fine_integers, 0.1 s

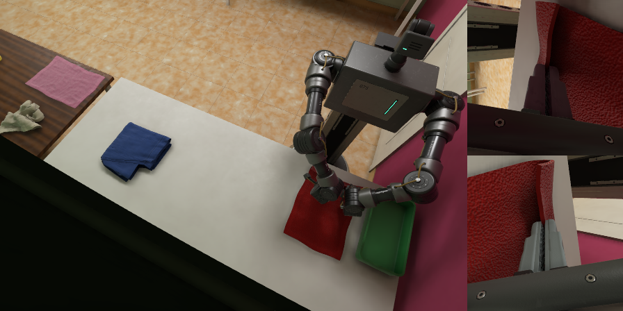R 377 -31 29, -75 0 -66, -66 0 75, 3. L 380 112 28, -75 0 -66, 66 0 -75, 3. Base. Camera 1048 -227 1272, -41 -20 -89, -45 90 1
37696,-3140,2904,17147,-17159,-7783,268,38040,11209,2829,-17175,-17197,7763,302,0,0,0

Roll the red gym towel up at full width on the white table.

37913,-3116,2656,17007,-17004,-7919,0,38277,11213,2593,-17034,-17047,7920,442,5,0,-2
